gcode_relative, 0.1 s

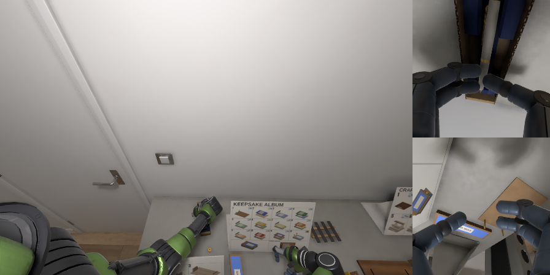R 326 -291 108, -13 22 -97, -68 -73 -7, 36, tips 0 -27 130, 12 26 130, -12 26 131. L 517 117 34, 31 -2 -95, -33 94 -13, 2, tips 0 10 128, 12 -8 130, -12 -8 129. Base. Camera 115 16 1043, 72 15 -67, 20 -98 0

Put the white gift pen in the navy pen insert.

T1 G91 G1 X0.0 Y0.0 Z0.0 A0.0 B0.0 C0.0 S36.0
T2 G91 G1 X0.0 Y0.0 Z0.0 A0.0 B0.0 C0.0 S11.8
T2 M100 (thumb) 0.0 3.7 0.7
T2 M100 (index) 0.0 -4.5 0.5
T2 M100 (middle) 0.0 -4.3 0.4
